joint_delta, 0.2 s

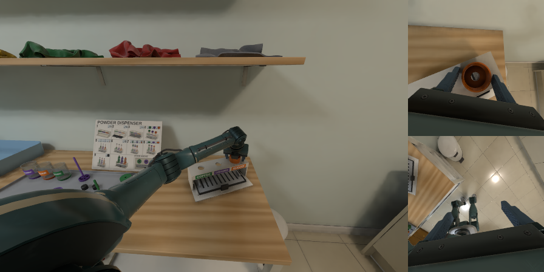R joints 155 38 -125 81 -44 109 -145, 404 -255 497, 0 0 -100, 0 -100 0, 110. L joints 67 25 -57 62 39 -78 -133, 689 249 124, 48 15 -87, 31 -95 1, 72. Torso joints 414. Base. Head 34 27. Camera 105 52 552, 74 50 -45, 56 -83 0

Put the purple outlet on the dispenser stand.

R500500500501500500500500 L502510503529503480509500 B500500500
